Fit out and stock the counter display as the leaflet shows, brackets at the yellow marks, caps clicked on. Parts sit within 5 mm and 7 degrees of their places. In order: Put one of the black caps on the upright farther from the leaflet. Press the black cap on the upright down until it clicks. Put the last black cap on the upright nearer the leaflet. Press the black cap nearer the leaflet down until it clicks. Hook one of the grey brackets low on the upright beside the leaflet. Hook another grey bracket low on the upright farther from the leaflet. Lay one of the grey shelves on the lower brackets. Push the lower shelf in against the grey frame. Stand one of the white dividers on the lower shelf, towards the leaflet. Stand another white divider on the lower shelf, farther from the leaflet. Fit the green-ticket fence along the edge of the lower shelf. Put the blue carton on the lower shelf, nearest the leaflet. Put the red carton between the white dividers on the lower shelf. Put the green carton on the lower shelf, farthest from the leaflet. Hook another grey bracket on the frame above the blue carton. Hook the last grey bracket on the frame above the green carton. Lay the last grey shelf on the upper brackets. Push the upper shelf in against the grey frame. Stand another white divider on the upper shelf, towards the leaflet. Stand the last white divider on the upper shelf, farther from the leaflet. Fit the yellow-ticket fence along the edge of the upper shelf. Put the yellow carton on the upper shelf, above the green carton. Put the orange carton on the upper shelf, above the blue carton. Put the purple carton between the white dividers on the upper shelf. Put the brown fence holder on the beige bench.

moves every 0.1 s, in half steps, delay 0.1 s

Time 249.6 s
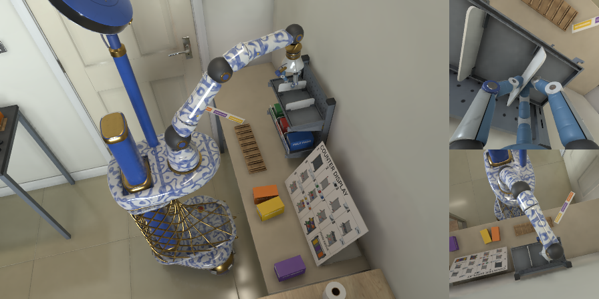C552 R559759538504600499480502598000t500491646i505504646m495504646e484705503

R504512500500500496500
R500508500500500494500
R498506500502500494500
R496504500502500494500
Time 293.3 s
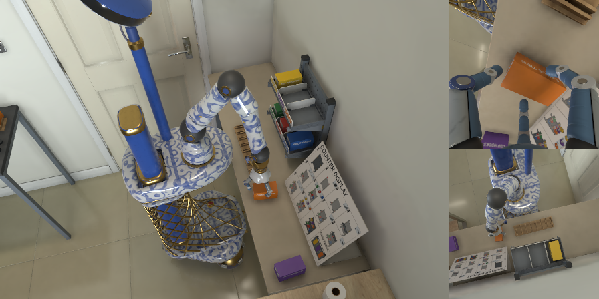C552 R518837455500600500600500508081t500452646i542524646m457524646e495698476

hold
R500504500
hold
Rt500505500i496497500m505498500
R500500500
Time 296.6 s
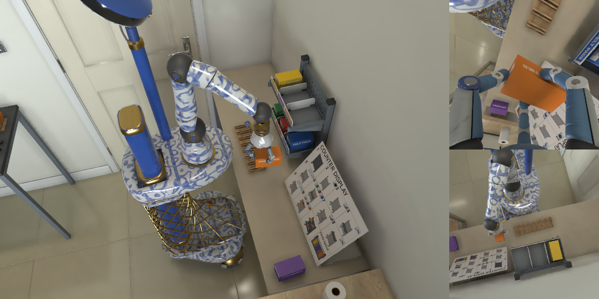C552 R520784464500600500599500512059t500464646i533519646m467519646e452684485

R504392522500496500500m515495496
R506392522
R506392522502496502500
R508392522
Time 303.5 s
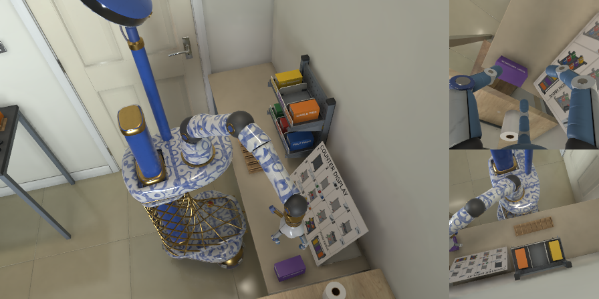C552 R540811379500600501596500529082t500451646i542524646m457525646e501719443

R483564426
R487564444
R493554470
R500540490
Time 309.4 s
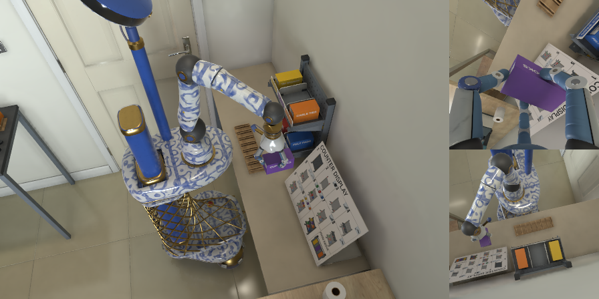C552 R528765445501600499597499526059t500464646i533519646m467519646e460685483

R494426588
R492426586
R492428588
R492428588502502500500
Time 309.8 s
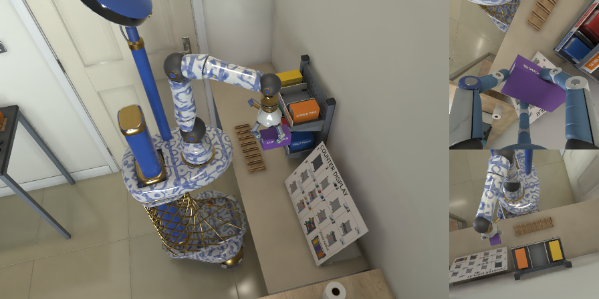C552 R526750462500600499597500525059t500464646i533520646m467519646e449684486

R494428588m516496496
R494428588
R496430590
R504440596502502500500
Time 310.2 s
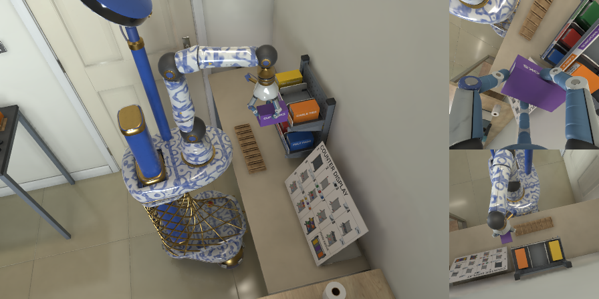C552 R524735480500600499597500524059t500465646i533520646m467520646e444685487

R516454600
R532476599502502502500
R548498597
R562522589502502500500
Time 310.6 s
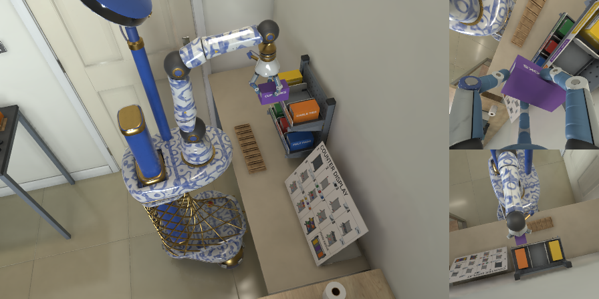C552 R529728501500600499597500522059t500465646i533520646m467520646e449684489

R567538579
R569546573
R571550569
R569550559502502498500
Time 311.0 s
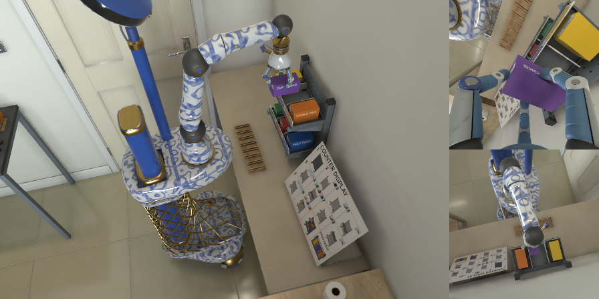C552 R542735517499600499598501521059t500465646i533520646m467520646e465686492

R563548545
R548538527t500505498
R534528513
R518514504
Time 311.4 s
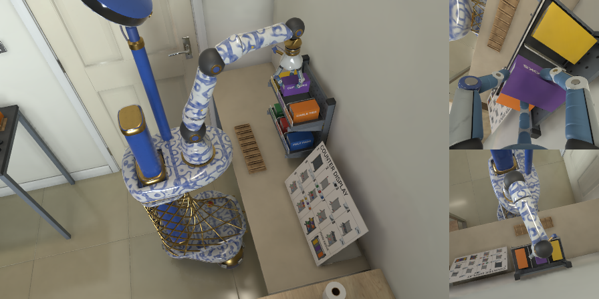C552 R554744525500600500598501521059t500465646i533520646m467520646e478690497

Rt500505499i484496496
hold
hold
hold
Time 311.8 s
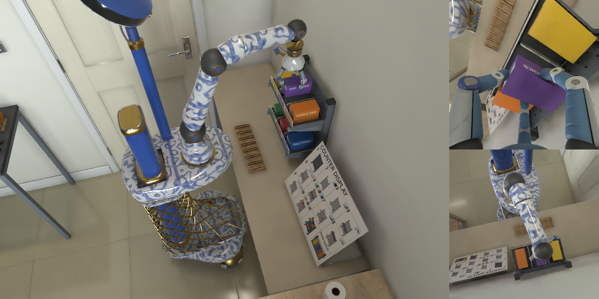C552 R556746525500600500598500521059t500464646i533520646m467520646e480691497

R500508494506500498500m516496496
R500520488510502498500
R500532486510502500500
R502540488508500500500
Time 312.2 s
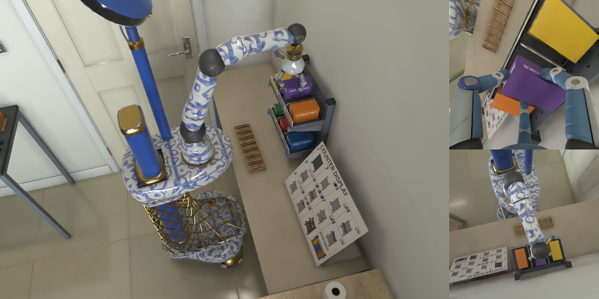C552 R556749524501600504598498520059t500464646i533520646m467520646e479690496

R502542494
R500538498
R498530500
R498522500t500504499i488497497m512497497
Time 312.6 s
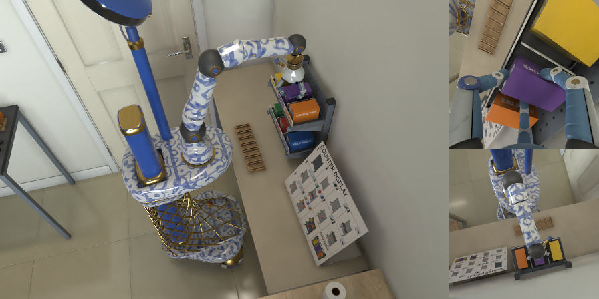C552 R556757523501600507598498520059t500464646i533520646m467520646e478690495

R500510500t500501500i496499499m504499499
R500504500t500499500i501500500m499500500
Rt500498500i501500500m499500500
Rt500498500i501501500m498501500
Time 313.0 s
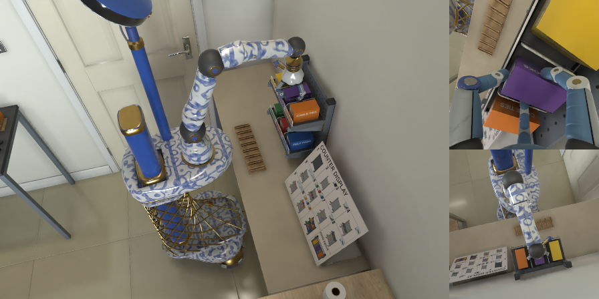C552 R556759523501600507598498520062t500464646i535520647m466520646e478690495

Rt500497500m498502500
Rt500495500i503503500m496503500
Rt500495501
Rt500496501i502501500m498501501
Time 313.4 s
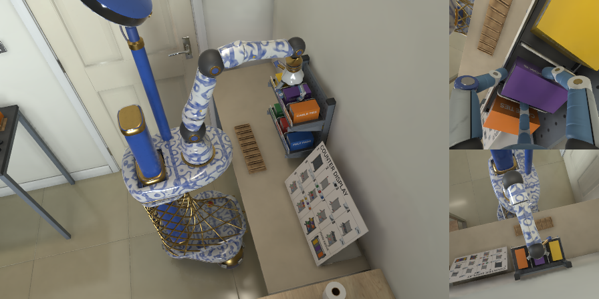C552 R556760523501600507598498520068t500459646i537522647m463522646e478690495

Rt500497501i501500500
R500496500
R500480500t500497500m500499500
R496460498t500495500i502501500m498500500
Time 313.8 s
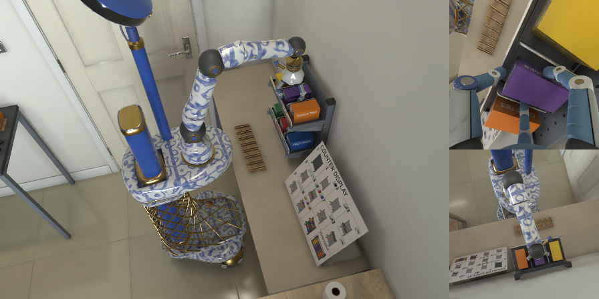C552 R556759523501600507598498520072t500457647i538522647m462523647e478690495

R478446494500496500500t500491500i507504500m494503500
R456442491500492500500t500487500i511506500m489506500
R426450485500486500500t500488500i512507500m488507500
R404466484498482500500t500492500
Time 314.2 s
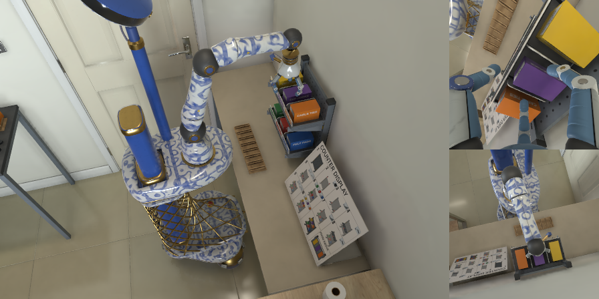C552 R550748522501600507597497524091t500445647i546527647m454526647e473688494

R392488494498478500500i504502500
R392510512498476500500
R403536532498478500500
R415556546498480500500
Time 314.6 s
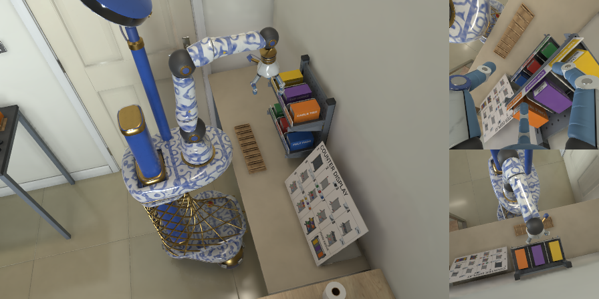C552 R528747522502600506592496539103t500440647i551530647m448530647e453684490

R423568553498480502500
R427570555500480502500
R429570553500480502500
R429570555500480500500
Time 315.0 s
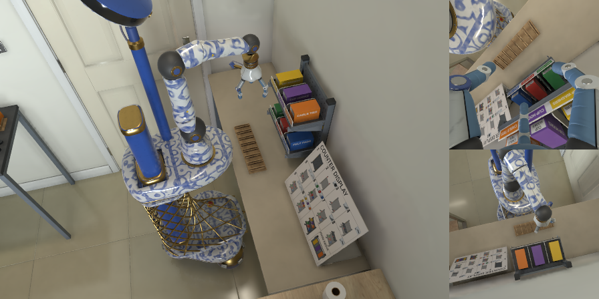C552 R512761533501600505586497552104t500440647i551530647m448530647e444685489

R429570557500480500500
R429568555500478500500
R429570555500478500500
R427570555500480500500
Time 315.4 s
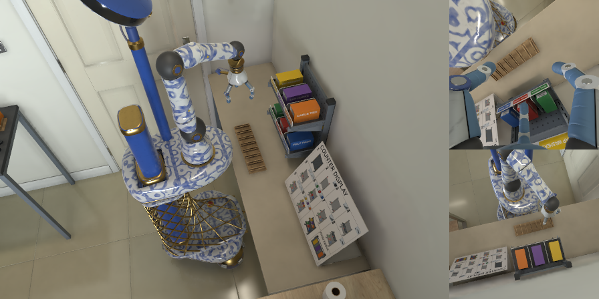C552 R497776544501600504577497564104t500440647i551530647m448530647e442685489

R429570555500480502500
R429570555500480502500
R429570555500480502500
R429570555502480500500
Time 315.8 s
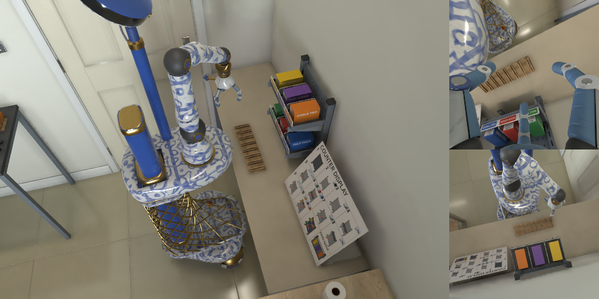C552 R483791556500600503567498575104t500440647i551530647m448530647e449685493

R429570555502480500500
R427570557500480500500
R427570559500478502500
R429570557500480502500
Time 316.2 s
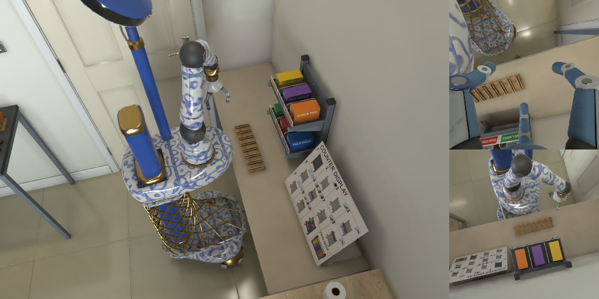C552 R468806567500600502555498584104t500440647i551530647m448530647e461687505

R429572555500480500500
R429572555500480500500
R429572557502480500500
R431570557502480500500
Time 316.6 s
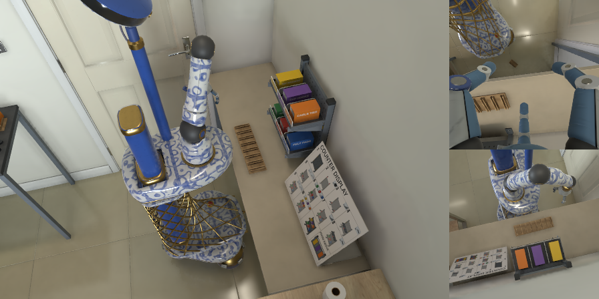C552 R453821579500600501542499591104t500440647i551530647m448530647e468695525

R431570555500480500500
R431572557500480500500
R431572555500480500500
R433576555502482500500
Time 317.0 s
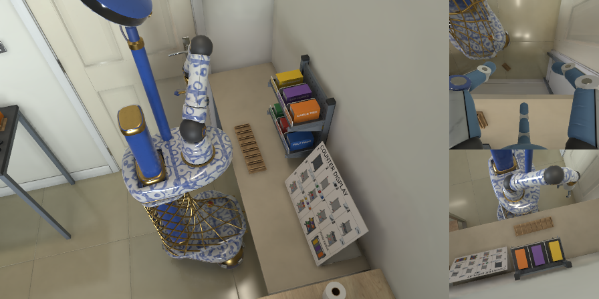C552 R438836590499600500528500596104t500440647i551530647m448530647e464708545

R443584549502484500500e465578571
R453594541502486498500e465584565
R469604529
R484610516502496500500
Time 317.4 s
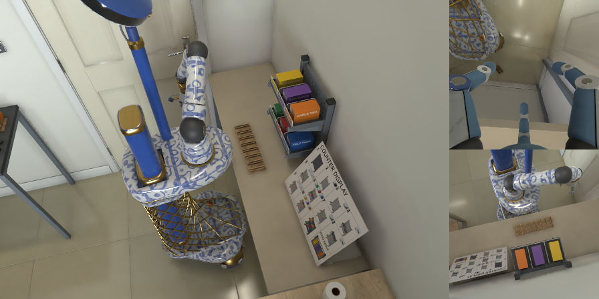C552 R426854600500600499517501599104t500440647i552530647m448530647e457724560

R496606508502498500500
R502594504
R504572502
R506548500
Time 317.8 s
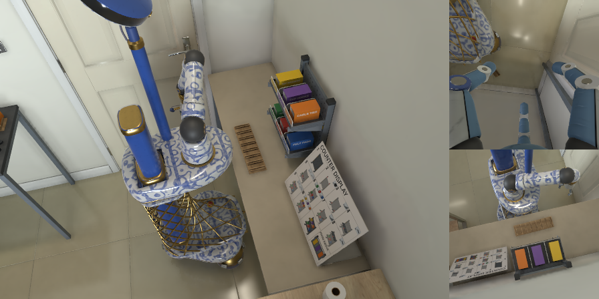C552 R424875601500600499516501599104t500440647i551530647m448530647e451741568

R504524500
hold
hold
hold
hold
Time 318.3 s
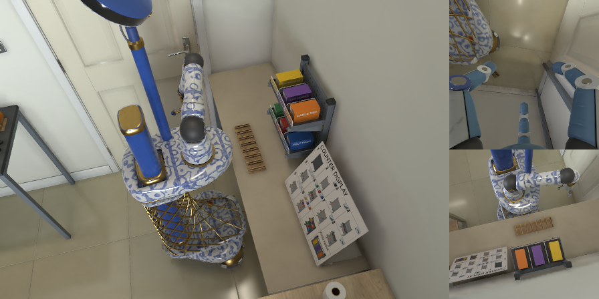C552 R425879601500600500516500599104t500440647i551530647m448530647e449746570

B499500500
B491500500
B476500500
B460500500
B449500499
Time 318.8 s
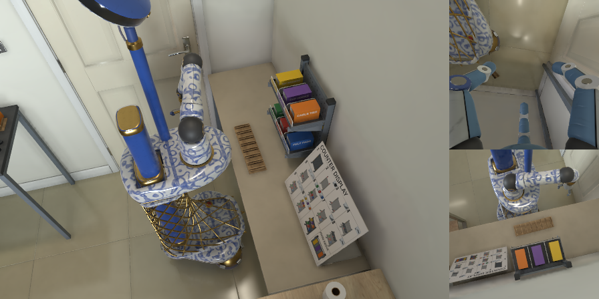C552 R421879600500600500516500599104t500440647i551530647m448530647e445746568

B446500499
B449500499
B459500500
B474500500
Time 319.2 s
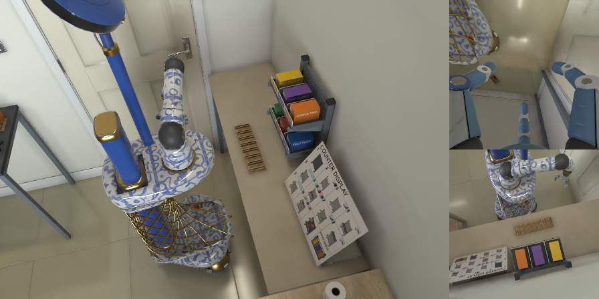C552 R401879594500600500516500599104t500440647i551530647m448530647e425746562

hold
hold
hold
hold
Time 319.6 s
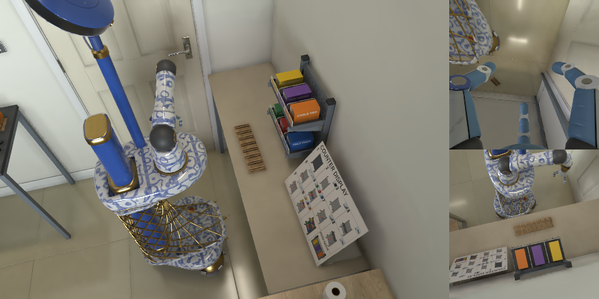C552 R395879592500600500516500599104t500440647i551530647m448530647e419746560

hold
hold
hold
R500502500
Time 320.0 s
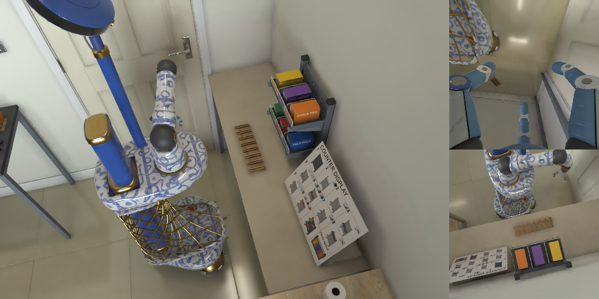C552 R395879592500600500516500599104t500440647i551530647m448530647e419746560

R500508500e500508500
R500514500e500514500
R500520500e500522500
R500526500e500528500
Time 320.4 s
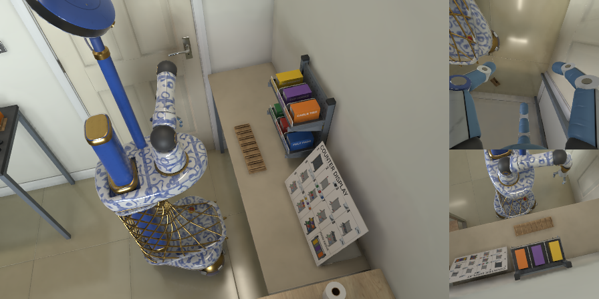C552 R395881592500600500516500599104t500440647i551530647m448530647e419747560

R500534500e500534500
R500540500e500540500
R500546500e498546500
R500552500e498550502
